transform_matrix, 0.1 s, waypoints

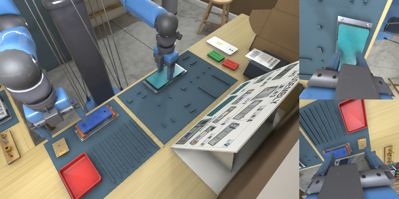R 446 -207 137, 0 0 -100, 0 -100 0, 94. L 355 218 34, 0 0 -100, -99 -13 0, 49. Base. Camera 795 -123 581, -52 30 -80, 55 83 -4
right matrix: 1.000 0.000 0.002 0.446 0.000 -1.000 0.001 -0.207 0.002 -0.001 -1.000 0.137; gripper: 0.094
left matrix: 0.132 -0.991 0.002 0.355 -0.991 -0.132 0.001 0.218 -0.001 -0.002 -1.000 0.034; gripper: 0.049
base: 0.000 0.000 0.000

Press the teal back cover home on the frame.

right matrix: 1.000 0.000 0.000 0.448 0.000 -1.000 0.000 -0.206 0.000 0.000 -1.000 0.136
left matrix: 0.132 -0.991 0.000 0.354 -0.991 -0.132 -0.001 0.218 0.001 0.000 -1.000 0.024
